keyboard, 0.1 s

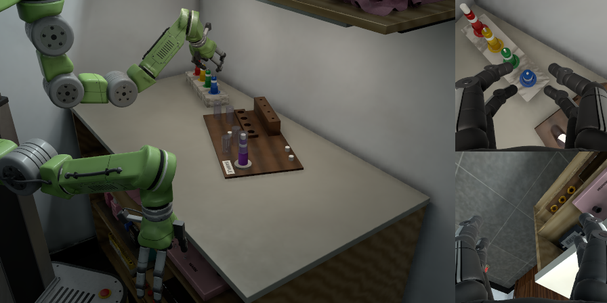R -143 716 724, 0 100 0, 28 0 96, 126, tips 18 -74 147, 18 74 147, -18 74 147, -18 -74 147. L -63 592 1641, 27 77 58, 91 0 -42, 47, tips 18 31 147, 18 -32 146, -18 -28 146, -18 28 146. Base. Camera 1556, 0 51 86, 100 1 0

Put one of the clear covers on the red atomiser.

L> d6 f2 s22 x11 thumb 0 8 2 index 0 -9 2 middle 0 -14 4 ring 0 14 4
